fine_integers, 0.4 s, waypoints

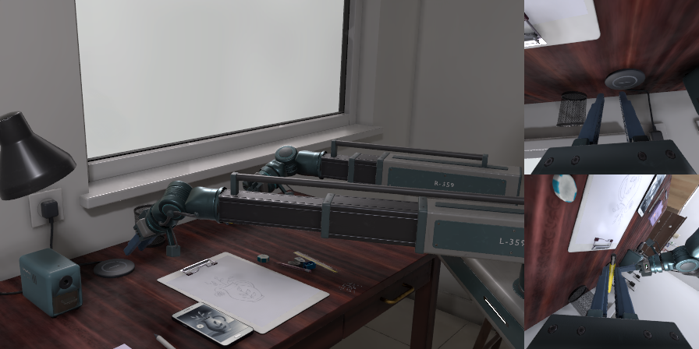R 677 -260 109, 68 54 -49, 9 61 79, 9. L 899 -168 63, 51 -52 -69, 71 70 0, 28. Camera 626 1094 608, -3 -96 -27, -100 2 1
67715,-25971,10895,5264,22230,10487,867,89868,-16756,6311,9146,21770,-3941,2774

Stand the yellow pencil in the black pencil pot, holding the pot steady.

70136,-27945,13882,10086,20054,13525,0,89874,-16758,6319,9149,21779,-3938,2774
